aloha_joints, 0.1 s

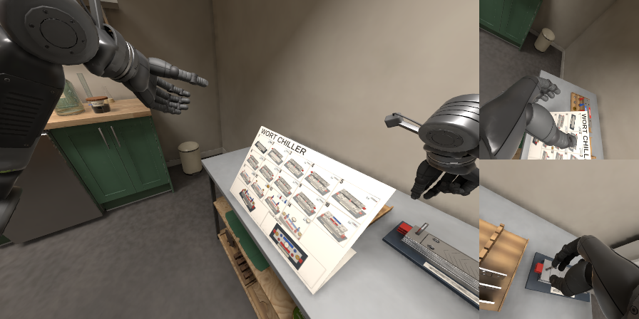R joints 140 64 -111 100 -109 108 -81, 508 -454 192, 0 1 -100, 29 -96 -1, 13, tips 15 33 124, 24 61 125, 6 61 125, -10 40 66, -22 39 60. L joints 111 34 -45 99 63 -93 132, 599 109 421, 50 -79 -36, -69 -61 39, 84, tips 15 3 124, 21 -96 125, 4 -96 125, -13 -97 122, -28 -98 106. Torso joints 141. Base. Head 1 18. Camera 206 -3 477, 85 1 -52, 1 -100 -1
[1.933, 0.601, -0.794, 1.724, 1.092, -1.623, 2.308, 0.87, 0.015, 0.003, 0.124, 0.021, -0.096, 0.125, 0.004, -0.096, 0.125, -0.013, -0.097, 0.122, -0.028, -0.098, 0.106, 2.441, 1.119, -1.940, 1.754, -1.911, 1.888, -1.409, 0.14, 0.015, 0.033, 0.124, 0.024, 0.061, 0.125, 0.006, 0.061, 0.125, -0.010, 0.040, 0.066, -0.022, 0.039, 0.060, 0.141, 0.000, 0.000, 0.000, 0.010, 0.319]

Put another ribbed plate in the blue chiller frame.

[1.936, 0.601, -0.792, 1.729, 1.094, -1.627, 2.311, 0.87, 0.015, 0.002, 0.124, 0.021, -0.096, 0.125, 0.004, -0.095, 0.125, -0.013, -0.097, 0.122, -0.028, -0.098, 0.106, 2.445, 1.124, -1.939, 1.759, -1.912, 1.892, -1.410, 0.14, 0.015, 0.033, 0.124, 0.023, 0.061, 0.125, 0.006, 0.061, 0.125, -0.010, 0.040, 0.066, -0.021, 0.039, 0.060, 0.141, 0.021, 0.012, 0.099, 0.011, 0.320]
